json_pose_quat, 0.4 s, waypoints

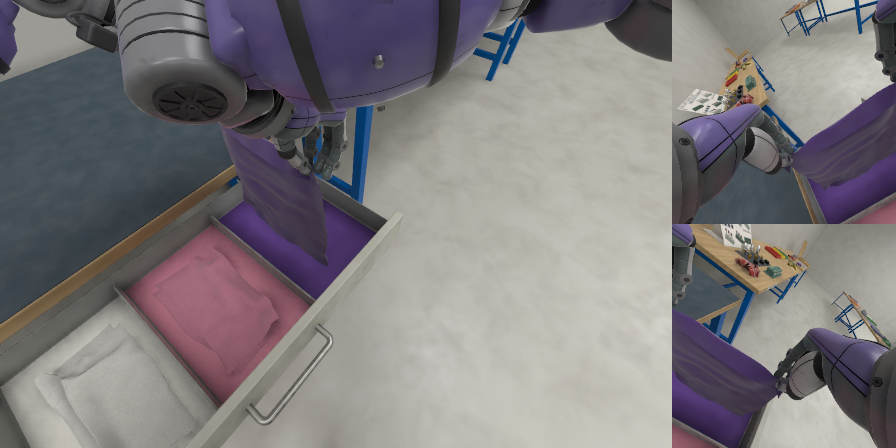R 457 72 999, 5 -3 -100, 85 -53 5, 0, tips 16 41 123, 23 53 125, 4 51 124, -12 48 122. L 571 241 999, 4 -3 -100, -81 59 -5, 0, tips 16 -41 124, 23 -53 125, 5 -50 124, -13 -48 122. Base. Head 6 54. Camera 167 7 1278, 58 6 -81, 10 -99 0
{"right": {"position": [0.457, 0.072, 0.999], "rotation": [0.024, 0.873, 0.487, 0.013], "gripper": 0.000, "thumb": [0.016, 0.041, 0.123], "index": [0.023, 0.053, 0.125], "middle": [0.004, 0.051, 0.124], "ring": [-0.012, 0.048, 0.122]}, "left": {"position": [0.571, 0.241, 0.999], "rotation": [0.012, -0.453, 0.891, -0.023], "gripper": 0.000, "thumb": [0.016, -0.041, 0.124], "index": [0.023, -0.053, 0.125], "middle": [0.005, -0.050, 0.124], "ring": [-0.013, -0.048, 0.122]}, "base": [0.000, 0.000, 0.000], "head": [0.101, 0.950]}

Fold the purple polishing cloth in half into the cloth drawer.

{"right": {"position": [0.452, 0.075, 1.005], "thumb": [0.018, 0.063, 0.113], "index": [0.020, 0.039, 0.119], "middle": [0.004, 0.047, 0.122]}, "left": {"position": [0.566, 0.244, 1.005], "rotation": [0.011, -0.452, 0.892, -0.022], "thumb": [0.018, -0.063, 0.113], "index": [0.020, -0.038, 0.119], "middle": [0.005, -0.045, 0.122]}}
